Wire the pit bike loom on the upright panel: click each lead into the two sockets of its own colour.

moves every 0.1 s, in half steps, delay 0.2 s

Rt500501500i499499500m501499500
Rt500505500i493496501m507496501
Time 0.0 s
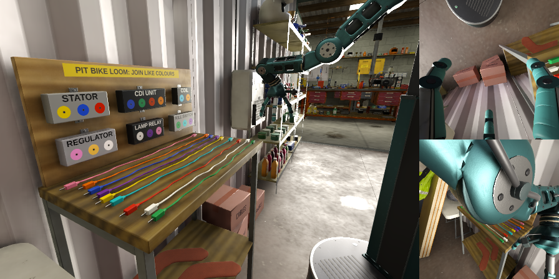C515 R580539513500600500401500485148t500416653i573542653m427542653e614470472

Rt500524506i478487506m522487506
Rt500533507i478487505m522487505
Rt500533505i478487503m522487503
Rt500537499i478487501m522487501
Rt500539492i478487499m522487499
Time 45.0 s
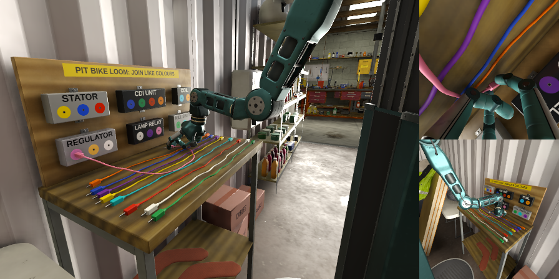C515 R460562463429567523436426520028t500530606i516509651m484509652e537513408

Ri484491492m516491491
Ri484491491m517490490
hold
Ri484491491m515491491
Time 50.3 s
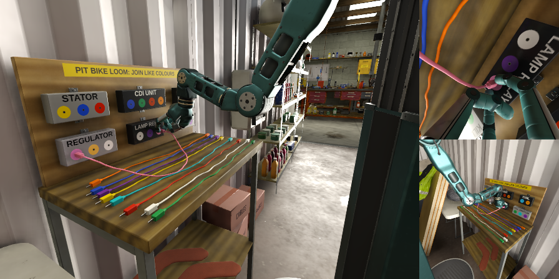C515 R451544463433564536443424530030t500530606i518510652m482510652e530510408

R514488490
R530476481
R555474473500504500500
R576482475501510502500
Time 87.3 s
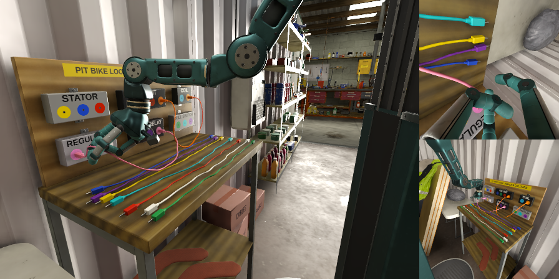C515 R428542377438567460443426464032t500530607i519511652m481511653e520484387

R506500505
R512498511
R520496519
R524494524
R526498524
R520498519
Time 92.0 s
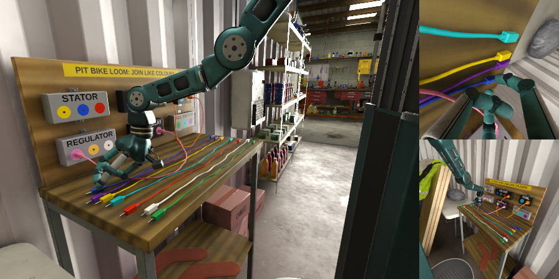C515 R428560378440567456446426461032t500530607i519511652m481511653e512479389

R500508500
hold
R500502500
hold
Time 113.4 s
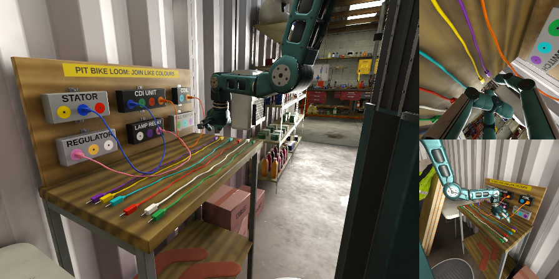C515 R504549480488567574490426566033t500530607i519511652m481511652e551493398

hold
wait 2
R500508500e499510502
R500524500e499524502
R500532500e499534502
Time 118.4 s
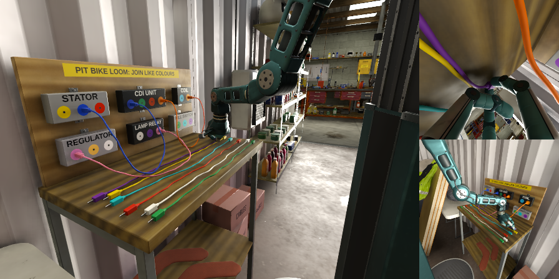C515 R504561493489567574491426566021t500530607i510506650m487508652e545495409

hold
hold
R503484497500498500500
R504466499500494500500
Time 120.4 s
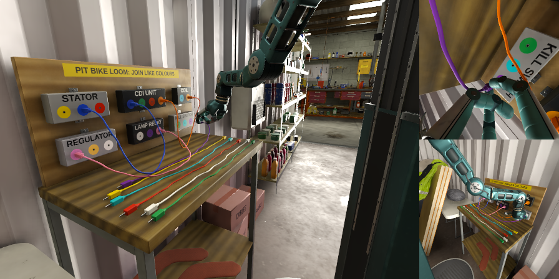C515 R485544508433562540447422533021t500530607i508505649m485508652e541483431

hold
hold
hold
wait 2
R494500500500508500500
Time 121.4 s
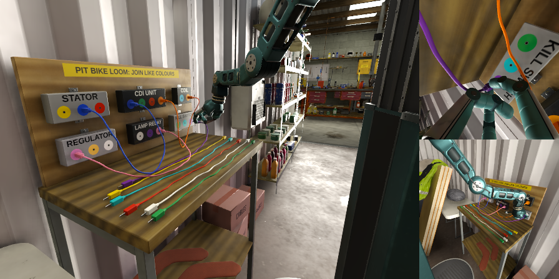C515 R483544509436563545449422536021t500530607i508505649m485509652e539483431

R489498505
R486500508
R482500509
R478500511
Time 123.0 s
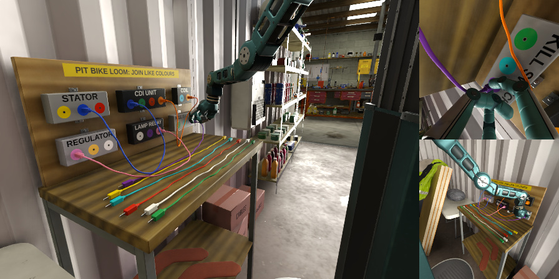C515 R478544511437563545449422537020t500529605i507504648m485509652e535477436

Rt500500501i509505499m493504500
Rt500501502m490506500
Ri509505498m491505500
Ri510506502m496502502
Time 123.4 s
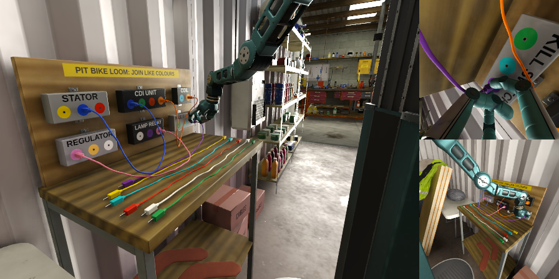C515 R477544512437563545449422537027t500529606i513507647m481511651e535477436

Ri506503503m499501503
R499498502t500499499i503502503m505497503
Rt500499498i500500503m508496502
Ri500500503m508495501
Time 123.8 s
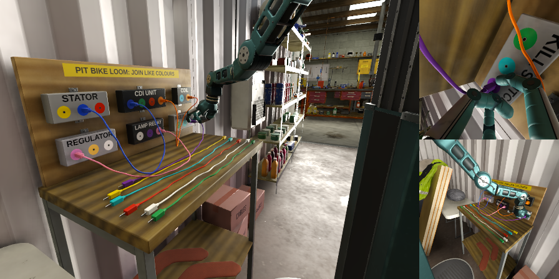C515 R478544511437563545449422537034t500530606i520512648m480512652e535477436

Ri500500503m507496499
Ri502501503m503498498
Rt500500501i503502502m499501497
R498500501t500501502i505503501m492504498
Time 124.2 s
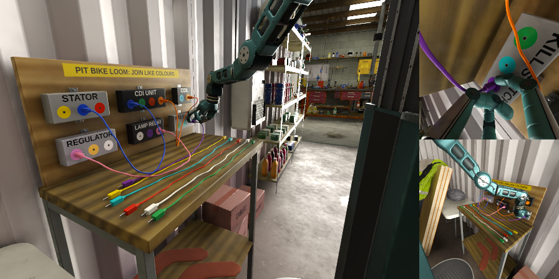C515 R478544512436563545449422537028t500529605i518510650m485509654e535477436

R512488497i507504499m491505498
R531478491i509505499m493504499
R559476474500498500500i504502499m500500501
R582482459500496500500i498499501m504498501
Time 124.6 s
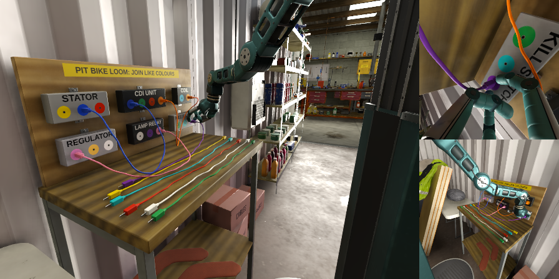C515 R480542511437563545449422537039t500530607i523513650m477513651e537480434

R599490446500492500500i495497502
R602498436500488500500i495497503
R588504416499482498500i496498502
R564504398499478498500
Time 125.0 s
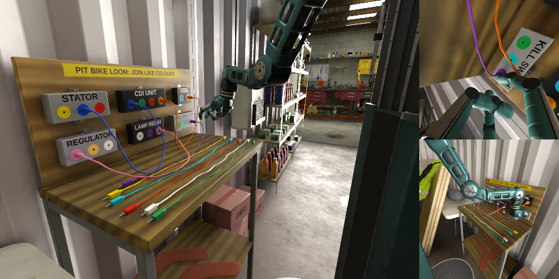C515 R499539500434563541447422534034t500530607i521512651m481511652e549492420

R530504383499476498500
R503502376500474500500
R482502374500472500500
R473502379499472498500
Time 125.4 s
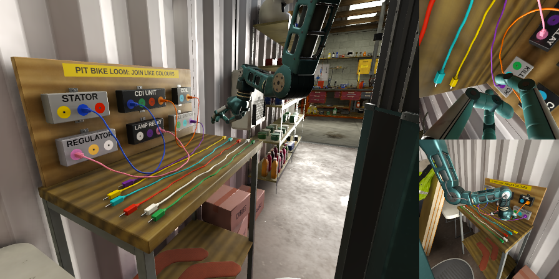C515 R506540477429564530441423525033t500530607i519511652m481511652e557499402

R467504381498470499500
R461504382498470501500
R457502383500470500500
R453502384500470500500
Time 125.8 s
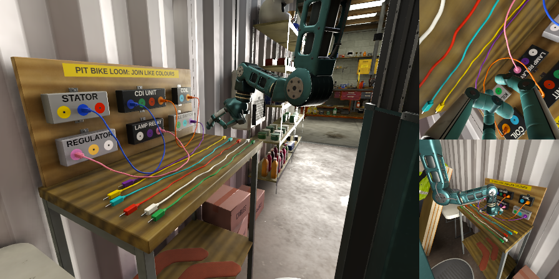C515 R499540451425565515436424512032t500530607i519511652m481511652e561501388

R453502383500468500500
R453502384498468501500
R452504387498470501500
R450506388500470500500
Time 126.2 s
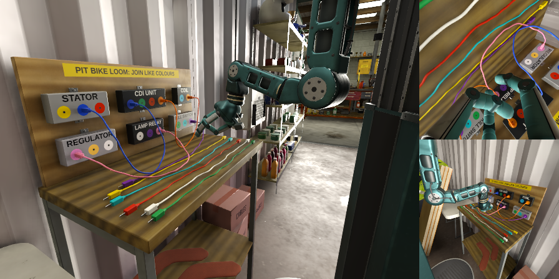C515 R488541426424565498435424498032t500530607i519511652m481511652e566501380

R448508386499470498500
R448510386499470498500
R442518390500472500500
R438528395500472500500
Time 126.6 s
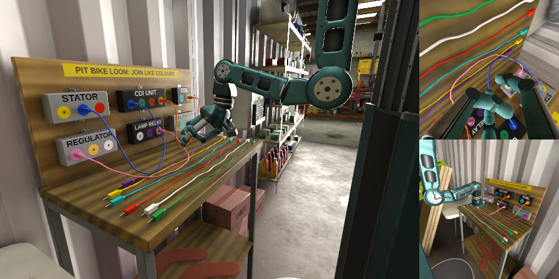C515 R477542403427566483436425484032t500530607i519511652m481511652e567501381

R431542406500474500500
R422552419499478498500
R415552444499482498500
R412544470498486501500
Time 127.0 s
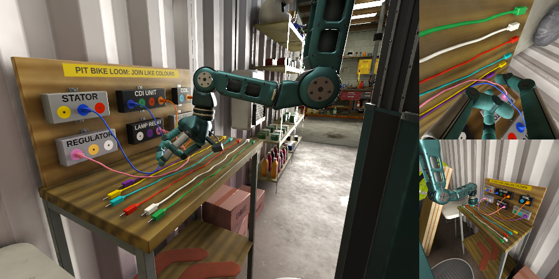C515 R463550382432567470439426472032t500530607i519511652m481511652e557501384

R418530499
R433514520500498500500
R451504525
R466500520
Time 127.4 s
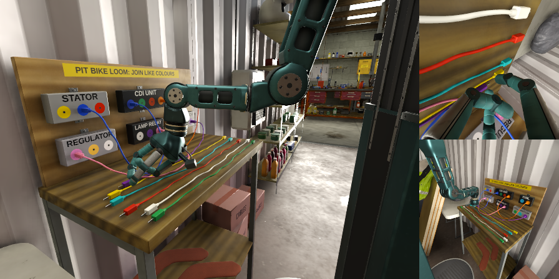C515 R447557380434567466441425469032t500530607i519511652m481511652e540498386

R483500511
hold
hold
hold
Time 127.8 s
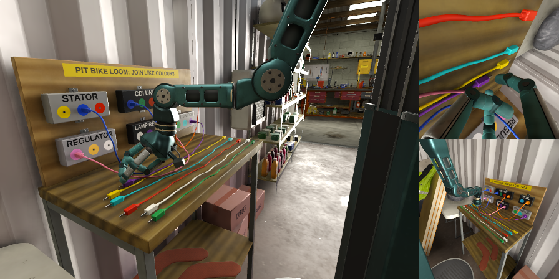C515 R443557383434567466441426469032t500530607i519511652m481511652e535497387

R494504502500494500500
R489510505500488500500
R489516505
R497518503
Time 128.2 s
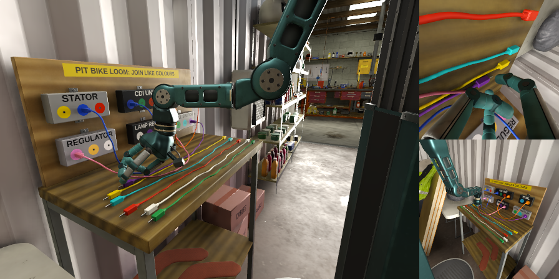C515 R441558383435567463442426467032t500530607i519511652m481511652e533496388

R500516500
R502512501
R507506504
R511502509
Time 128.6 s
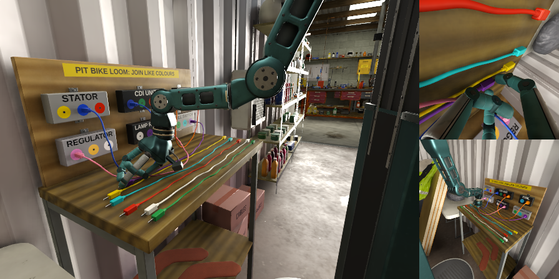C515 R441561384436567462443426466032t500530607i519511652m481511652e531495388

R512502513
R510502514
R508500512
R504500507
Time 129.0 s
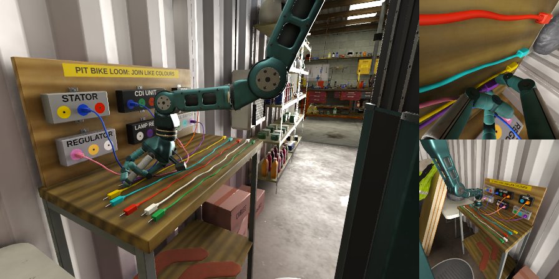C515 R443562386436567462443426466032t500530607i519511652m481511652e533496389

R503500503
hold
hold
hold
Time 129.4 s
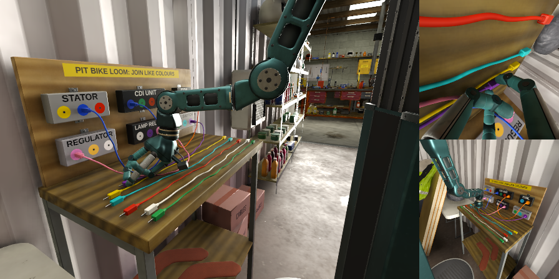C515 R444562387436567462443426466032t500530607i519511652m481511652e534496389

R497500503499498498500
R493500506
hold
hold
hold
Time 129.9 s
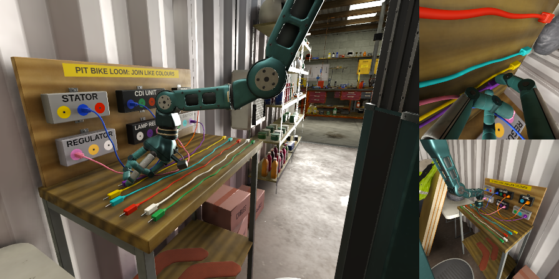C515 R443562388437567462442426466032t500530607i519511652m481511652e532496390

hold
Ri492495500m509495501
Ri485491494m515492495
Ri484491493m516491494
Ri481489488m517490490
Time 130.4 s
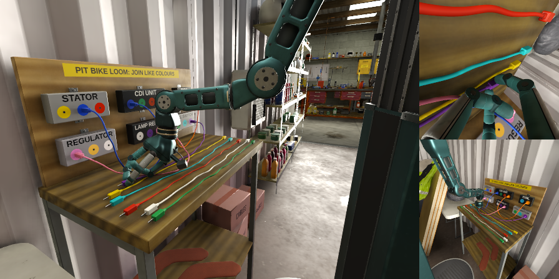C515 R443561388436567462443426466025t500530607i514508652m486508653e532495390

Ri482489488
hold
hold
hold
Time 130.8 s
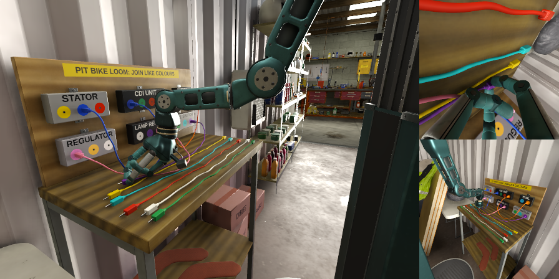C515 R443561388436567462443426466021t500530607i511507651m488507652e532495390

hold
Rt500499499
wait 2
R516492491
R537482483
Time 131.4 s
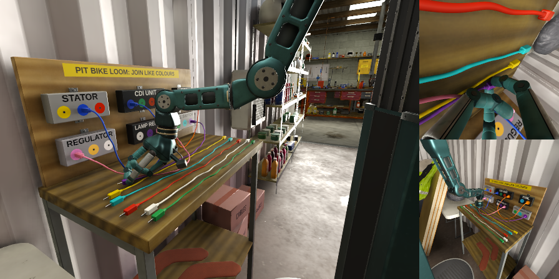C515 R443561388436567462443426466021t500529606i511507651m488507652e532495390

R564478475500502500500
R587482476500508500500
R601476504500522500500
R601464539499534498500
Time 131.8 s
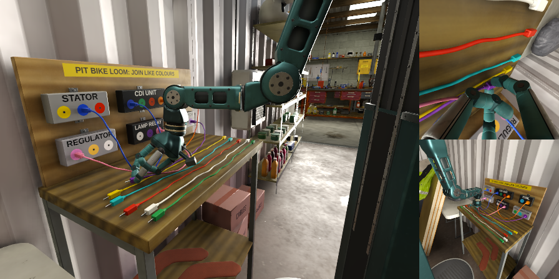C515 R455558384436568463441426467020t500529606i511506651m488507652e546500386

R588458572499544498500
R567458593501550498500
R543460604501554498500
R521462606500556500500
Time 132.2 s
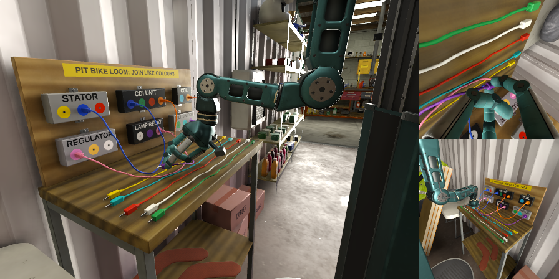C515 R473550396429568484433427485020t500529606i511506651m488507651e565501382

R501464608500556500500
R483468611501554498500
R457478609501552498500
R437488604499550498500
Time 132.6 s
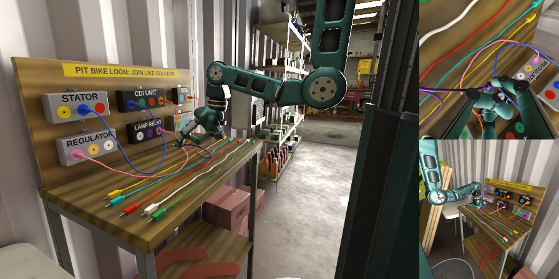C515 R475542419429569512432428512020t500529606i511506651m488507651e562501384

R425498593499540498500
R423508577499530498500
R430510558502520499500
R440508545502512499500
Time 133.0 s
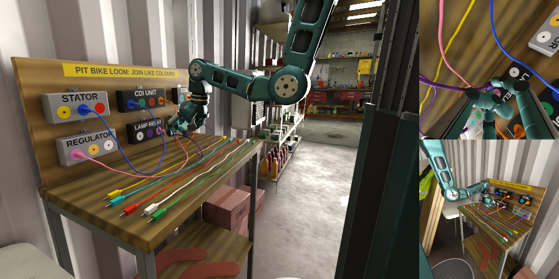C515 R462542440436570532437429532020t500529606i511506651m488507651e544499394

R457506529
R470502517
R483500507
hold
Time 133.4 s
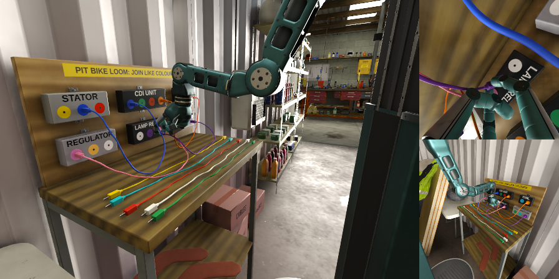C515 R452543447438570536439429535020t500529606i511506651m488507651e534495400

hold
hold
R496502501501508502500
R492504502501514502500
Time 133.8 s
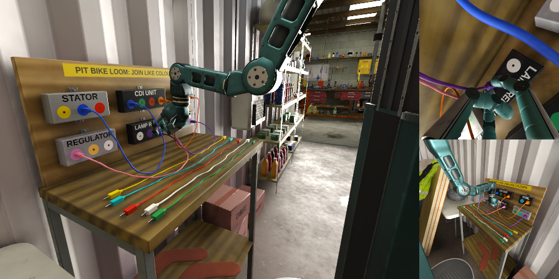C515 R451543447438570536439429534020t500529606i511506651m488507651e533494400

R488504503501516502500
R488504503501516502500
R488502503501510502500
R491500505
